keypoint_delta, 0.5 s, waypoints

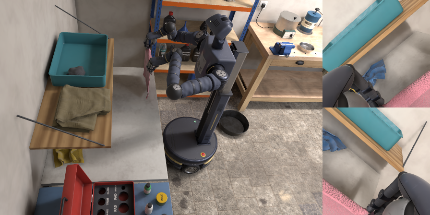R 46 1112 1627, -26 96 -5, -95 -26 -19, 0, tips 14 38 126, 22 51 126, 4 53 126, -13 47 122, -27 49 110. L 75 1112 1369, -26 96 0, 96 26 2, 0, tips 14 -37 125, 19 -52 126, 5 -50 125, -12 -46 122, -28 -49 109. Base. Camera 2204, 10 73 68, 99 -13 0

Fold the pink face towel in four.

R476535498502500500502500500t503528489i498485494m501492496r500501500l500501500 L477535498499501498499501498t503476491i501515494m500505498r500500500l500500500 B500500500
